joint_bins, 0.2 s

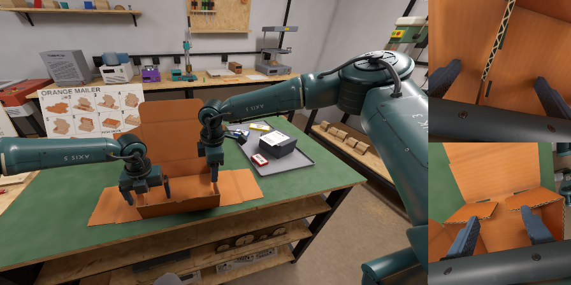R joints 111 25 -120 93 -73 69 -25, 485 -109 89, 3 0 -100, -100 9 -3, 61. L joints 98 25 -116 90 -82 67 -120, 485 106 15, 1 0 -100, -3 -100 0, 109. Torso joints 406. Base. Camera 110 -21 472, 79 -20 -57, -24 -97 0

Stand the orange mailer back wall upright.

125 126 128 125 130 128 128 137 128 128 128 128 128 128 128 255 128 128 128 128
